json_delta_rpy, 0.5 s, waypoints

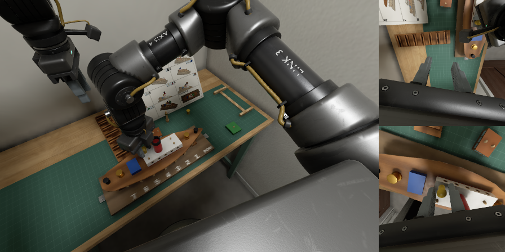R 421 30 128, 0 1 -100, 72 -69 -1, 27. L 530 130 317, 1 0 -100, -100 -1 -1, 40. Base. Camera 121 -25 599, 58 -20 -79, -33 -94 0

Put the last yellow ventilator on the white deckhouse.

{"right": {"position": {"x": 34.0, "y": -36.5, "z": 58.2}, "rotation": {"roll": -0.2, "pitch": 0.3, "yaw": -11.7}, "grip": 0.30}, "left": {"position": {"x": -0.1, "y": -0.1, "z": 0.1}}, "base": {"forward": 0.1, "left": 0.0, "turn_left": 0.0}}
